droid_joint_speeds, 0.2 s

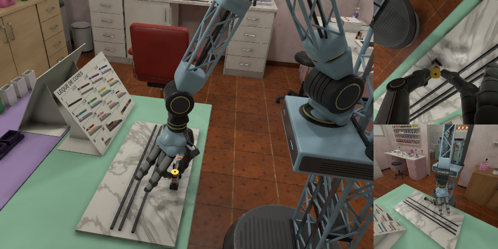R joints -29 30 -6 125 7 24 -28, 539 210 89, 1 1 -100, 71 70 1, 23, tips 0 -25 176, 30 120 161, 0 21 179, -30 119 162. Torso joints 517. Camera 421 944 778, 10 -82 -56, -99 -15 5

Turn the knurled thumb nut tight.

[-0.28, 0.02, -0.36, 0.00, 0.52, 0.04, 1.16, 0.96, 0.000, 0.040, -0.017, 0.000, -0.038, 0.032, 0.000, -0.058, -0.032, 0.000, -0.037, 0.032, 0.000]
